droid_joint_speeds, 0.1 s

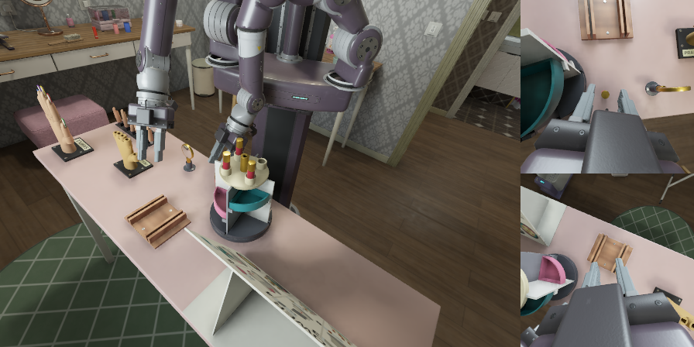R joints 19 -7 74 91 112 15 -138, 430 -260 204, 50 8 -86, 16 -99 0, 31. L joints -60 42 34 106 19 -33 2, 291 -137 103, 39 -32 -86, -64 -77 0, 44. Torso joints 785. Base. Camera 871 96 618, -74 -12 -66, -24 97 9

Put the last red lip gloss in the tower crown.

[0.00, 0.02, -0.01, -0.01, -0.01, 0.00, 0.01, 0.67, -0.01, 0.28, 0.04, -0.23, -0.03, -0.08, 0.05, 0.53, 0.000, 0.000, 0.000, 0.00]
